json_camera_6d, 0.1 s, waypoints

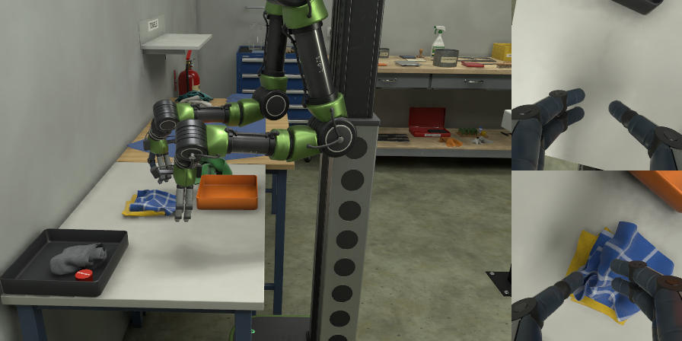R -320 20 1566, -1 93 37, 63 29 -72, 30, tips 0 -23 145, 12 23 146, -12 23 146. L -194 108 1225, -13 92 36, -23 -39 89, 26, tips 0 22 146, 12 -22 147, -12 -21 147. Base. Camera 686, 1 -93 -37
{"right": {"position": [-0.320, 0.020, 1.566], "rotation": [0.773, -0.228, 0.592, 0.634, 0.293, -0.716], "gripper": 0.030, "thumb": [0.000, -0.023, 0.145], "index": [0.012, 0.023, 0.146], "middle": [-0.012, 0.023, 0.146]}, "left": {"position": [-0.194, 0.108, 1.225], "rotation": [-0.964, -0.035, -0.263, -0.229, -0.386, 0.894], "gripper": 0.026, "thumb": [0.000, 0.022, 0.146], "index": [0.012, -0.022, 0.147], "middle": [-0.012, -0.021, 0.147]}, "base": [0.000, 0.000, 0.000]}

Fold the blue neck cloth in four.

{"right": {"position": [-0.328, 0.040, 1.550], "rotation": [0.904, -0.149, 0.400, 0.427, 0.335, -0.840], "gripper": 0.019, "thumb": [0.000, -0.021, 0.145], "index": [0.012, 0.020, 0.147], "middle": [-0.012, 0.020, 0.147]}, "left": {"position": [-0.193, 0.108, 1.225], "rotation": [-0.966, -0.035, -0.257, -0.224, -0.387, 0.895], "gripper": 0.027, "thumb": [0.000, 0.022, 0.145], "index": [0.012, -0.021, 0.147], "middle": [-0.012, -0.021, 0.147]}, "base": [0.000, 0.000, 0.000]}
